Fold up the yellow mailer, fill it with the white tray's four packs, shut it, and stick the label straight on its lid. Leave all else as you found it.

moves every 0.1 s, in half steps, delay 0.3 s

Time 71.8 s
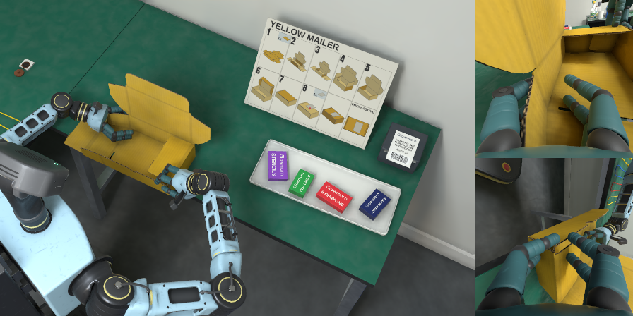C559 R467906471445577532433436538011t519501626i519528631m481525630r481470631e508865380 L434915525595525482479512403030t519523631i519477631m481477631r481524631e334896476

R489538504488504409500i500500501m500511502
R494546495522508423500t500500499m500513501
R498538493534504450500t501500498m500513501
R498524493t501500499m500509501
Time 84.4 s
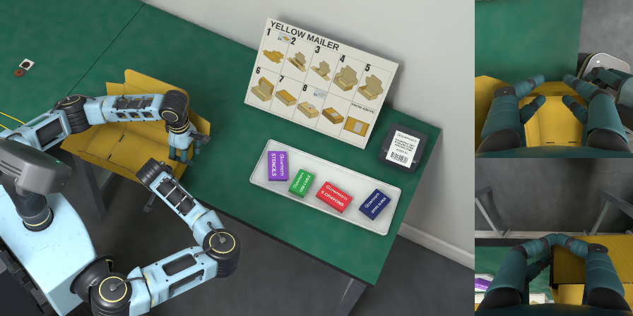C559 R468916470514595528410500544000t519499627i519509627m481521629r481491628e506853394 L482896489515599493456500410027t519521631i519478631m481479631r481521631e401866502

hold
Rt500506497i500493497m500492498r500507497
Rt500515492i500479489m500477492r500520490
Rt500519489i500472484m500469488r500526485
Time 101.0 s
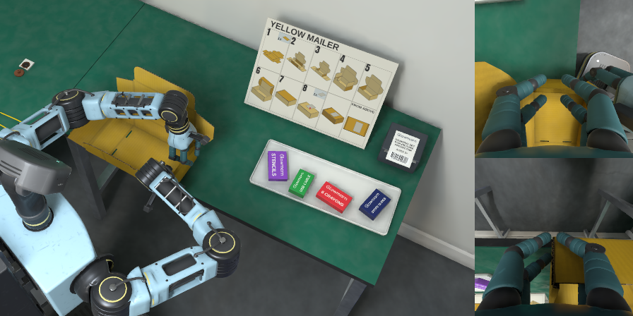C559 R468916470514595528410500544006t519489631i519512631m481511631r481490631e505853394 L482896488516598492454500411021t519519631i519481631m481481631r481519631e400863504

L502528494
L500526497
L498524499502502501500
hold
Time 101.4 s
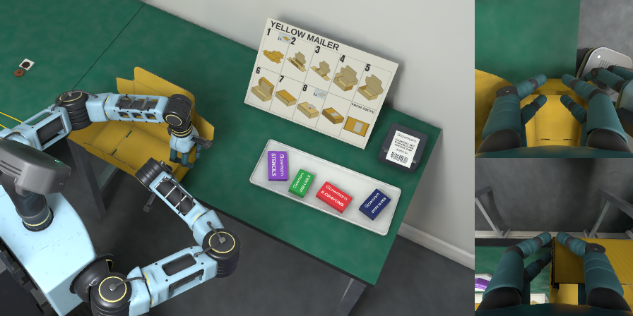C559 R468916470514595528410500544006t519489631i519512631m481511631r481490631e505853394 L482899488509600495451500413021t519519631i519481631m481481631r481519631e404862502

L498520499
Lr500501501
Lm500501501
hold
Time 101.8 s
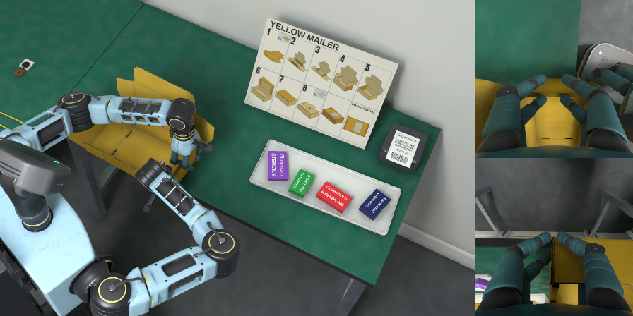C559 R468916470515595528410501544006t519489631i519512631m481511631r481489631e505853394 L482900487507600496451500413021t519519631i519481631m481480630r481518630e405862501

Lm500501502r500502502
Rm500491496
Rm500491497r500507498
hold
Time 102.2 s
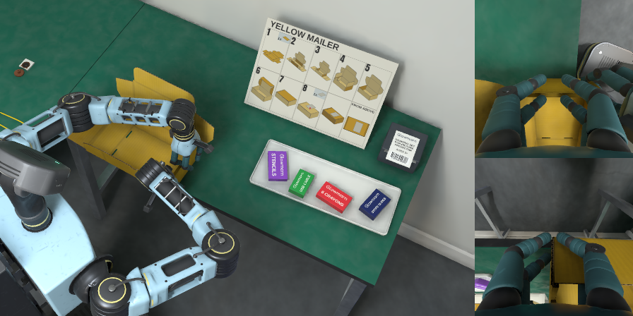C559 R468917470514595528410500544006t519489631i519512631m481511631r481489631e505853394 L482900488507600497451500413021t519519631i519481631m481481630r481519630e405862501

Rt500494500i500506500m500498497r500500498 L498512499t500506500i500494500m500494502r500508502
Rt500486500i500514500m500508497r500491498 L498488499t500514500i500486500m500483501r500518501
Ri500513500m500511497r500488498 L489464501497500495500m500481501r500521501
Rm500512498r500487499 L450456509494494485500m500478501r500522500
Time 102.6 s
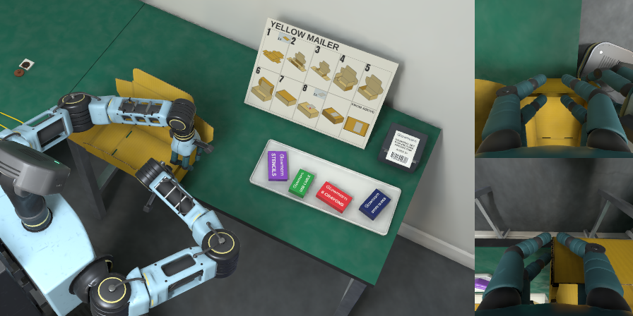C559 R468916470514595528410500544008t519488631i519512631m481511631r481489631e505853394 L482900488507600497451501413023t519520631i519480631m481481631r481519631e405862501

R497494498m500511500r500492501 L401458519491490475500m500491500r500508500
R492476497m500507502 L355478529489486469500i500498500m500500499r500498499e320532564
R488454496 L328492538487484465500t500501500m500505499
R490422497m500501502r500499501 L317502539486482463500r500495500
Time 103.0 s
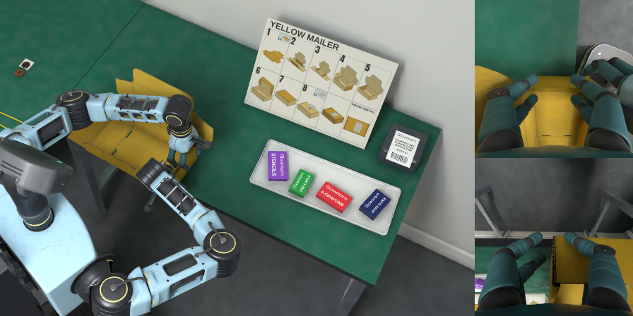C559 R468916470514595528410500544033t519475631i519525631m481522628r481477629e506853394 L477896489512599495453501412048t519532631i519468631m481462632r481539631e398863505

R492402504499500502500e500448510 L312504538486482463500r500497500
R492406532487502507500e480456538 L319506533486484463500
R489424565474506513500e455462574 L328504531486486466500e234354444
R486444596462508519500 L336504524486488469500e273280413
